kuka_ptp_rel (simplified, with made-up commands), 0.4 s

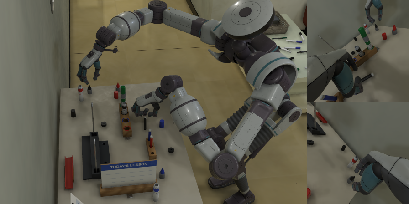R joints 124 67 -86 99 -106 58 -154, 819 -396 89, 1 0 -100, 99 17 1, 34, tips 22 31 153, 34 85 155, 9 85 154. L joints 88 26 -49 125 39 -100 45, 654 -24 60, 0 0 -100, -92 39 0, 12, tips 24 -36 134, 26 -81 135, 8 -54 93. Torso joints 287. Base. Camera 1307 1384 1384, -35 -70 -62, -91 41 4

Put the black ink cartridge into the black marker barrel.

R: GRIP(33.7)
L: PTP_REL {A1 -2.93, A2 0.98, A3 -1.40, A4 -0.40, A5 -2.77, A6 3.12, A7 -0.61}
L: GRIP(11.9)
